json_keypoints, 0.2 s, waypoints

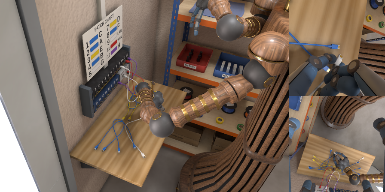R 356 -165 592, -19 15 -97, 43 90 5, 195, tips 0 -110 179, 109 0 179, 0 109 179, -109 0 179. L 530 -2 62, -29 -48 -83, -43 -71 56, 0, tips 0 -21 146, 14 -1 182, 0 24 105, -14 -1 182. Base. Camera 266 1226 1254, 22 -72 -66, -94 -34 5
{"right": {"points": [379.0, -183.3, 708.5, 308.8, -262.3, 586.7, 402.4, -68.6, 597.6], "thumb": [0.0, -109.7, 178.9], "index": [109.4, 0.0, 179.0], "middle": [0.0, 109.5, 179.0], "ring": [-109.4, 0.0, 179.0]}, "left": {"points": [564.2, 55.8, 161.5, 525.2, -8.6, 67.5, 533.9, 5.5, 56.4], "thumb": [0.0, -21.2, 145.6], "index": [13.6, -0.9, 181.7], "middle": [0.0, 24.2, 104.7], "ring": [-14.2, -1.2, 182.2]}, "base": [0.0, 0.0, 0.000]}

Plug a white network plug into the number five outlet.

{"right": {"points": [378.9, -183.2, 708.5, 308.7, -262.3, 586.7, 402.3, -68.6, 597.6], "thumb": [0.0, -109.6, 178.9], "middle": [0.0, 109.4, 179.0]}, "left": {"points": [569.2, 56.1, 170.7, 530.7, -8.7, 76.8, 539.2, 5.5, 65.6], "thumb": [0.0, -25.8, 140.0], "index": [-1.6, -0.9, 173.3], "middle": [0.0, 25.4, 111.3], "ring": [0.4, -1.1, 174.4]}, "base": [0.2, 0.0, 0.000]}
